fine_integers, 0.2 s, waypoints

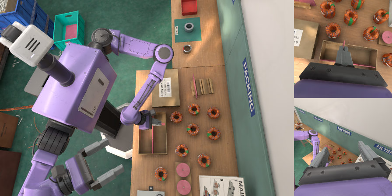R 377 -206 581, 58 76 -29, 81 -51 29, 94. L 391 16 110, 56 20 -81, 34 -94 0, 2. Base. Camera 582 -177 1165, -26 27 -92, 92 35 -16
37679,-20608,58120,-18577,-13042,-16044,9400,39094,1580,11036,-28463,-5002,-9295,200,0,0,0

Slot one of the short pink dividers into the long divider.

37683,-20583,58122,-18575,-13044,-16045,9400,38966,1740,10319,-28378,-5120,-9406,0,-1,0,-3
